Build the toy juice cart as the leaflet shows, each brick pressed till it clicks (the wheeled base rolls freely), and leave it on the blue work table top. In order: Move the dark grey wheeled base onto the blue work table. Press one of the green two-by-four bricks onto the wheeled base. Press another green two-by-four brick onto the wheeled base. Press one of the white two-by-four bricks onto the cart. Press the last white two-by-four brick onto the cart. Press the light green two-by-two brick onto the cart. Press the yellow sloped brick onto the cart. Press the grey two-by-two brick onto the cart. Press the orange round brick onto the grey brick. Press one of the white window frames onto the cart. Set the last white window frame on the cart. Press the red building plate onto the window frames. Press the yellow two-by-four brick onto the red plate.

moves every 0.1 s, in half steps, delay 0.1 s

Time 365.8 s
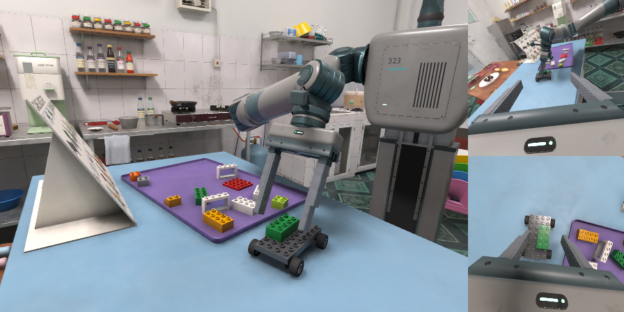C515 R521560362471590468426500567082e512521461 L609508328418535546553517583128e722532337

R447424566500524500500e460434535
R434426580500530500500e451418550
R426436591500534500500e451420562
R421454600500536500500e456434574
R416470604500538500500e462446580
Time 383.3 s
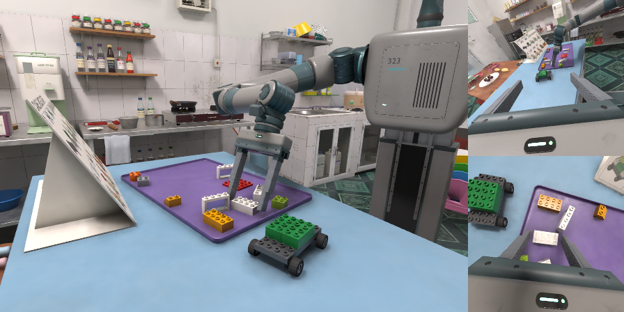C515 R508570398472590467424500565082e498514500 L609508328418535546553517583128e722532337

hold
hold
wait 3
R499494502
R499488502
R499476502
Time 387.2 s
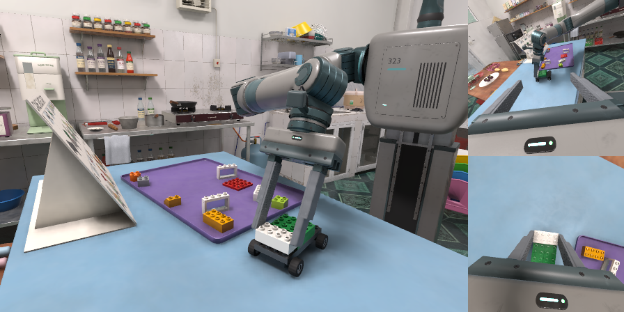C515 R517561348471590467425500566062e514509452 L609508328418535546553517583128e722532337

hold
R500500504
R502502505500498500500
R502504505
R500502504
R501500503
R503500499
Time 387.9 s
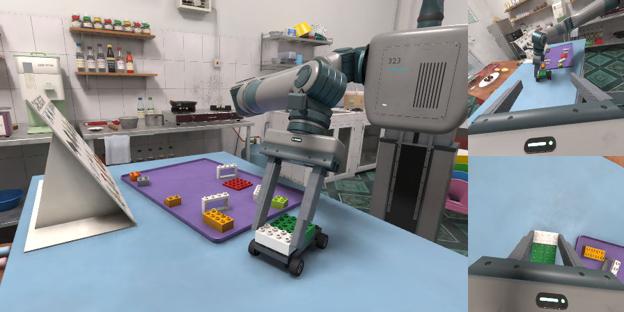C515 R518562349472590467424500566062e513510452 L609508328418535546553517583128e722532337

R503502499
R501506503
R499516502501500498500
R497528501502500497500
R497532501
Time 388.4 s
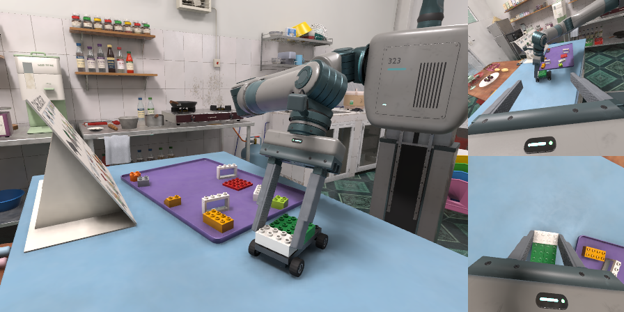C515 R518562348471590467424500566062e514510452 L609507328418535546553517583128e722532337

hold
R499520502
R502512505
R502506505501500498500
R503500506500500500500
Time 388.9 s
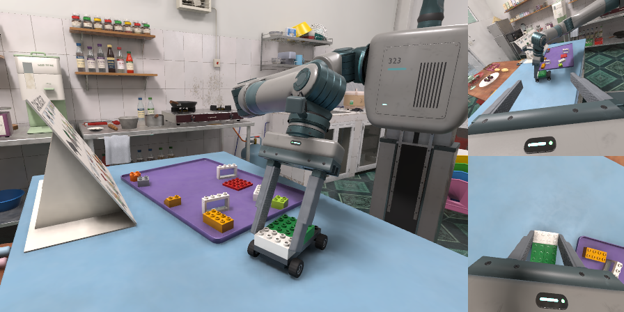C515 R517563348472590467424500566062e514510452 L609508328418535546553517583128e722532337

hold
hold
hold
hold
hold
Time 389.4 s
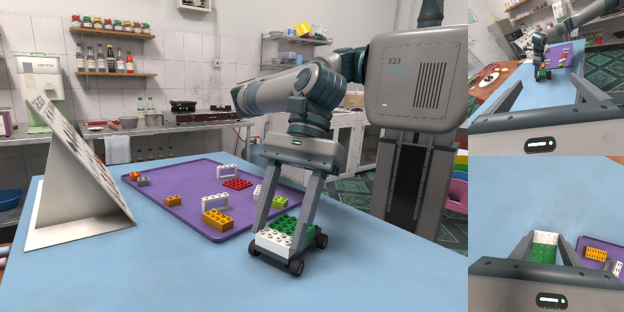C515 R518563348471590467424500566062e514510452 L609508328418535546553517583128e722532337

hold
R501500503500500500514
hold
hold
R499496502
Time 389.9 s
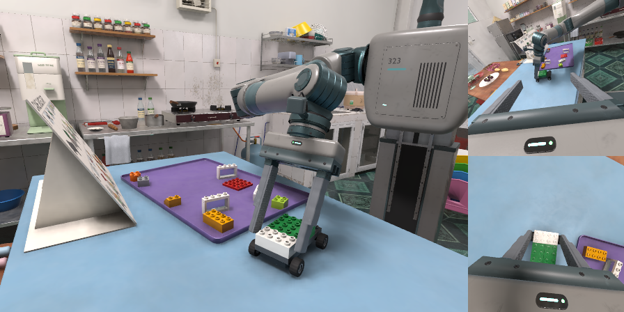C515 R518563349472590467424500566076e514510452 L609508328418535546553517583128e722532337

hold
hold
hold
R501492503
R500486504
R502476505500502500500
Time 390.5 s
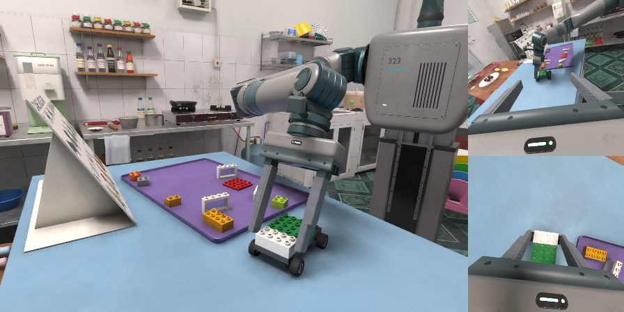C515 R518562348472590467424500566076e514510452 L609508328418535546553517583128e722532337

R499468511500504500500
R500462521500508500500
R499460534500514500500e489476508
R501462551501522498500
R500466564501530498500
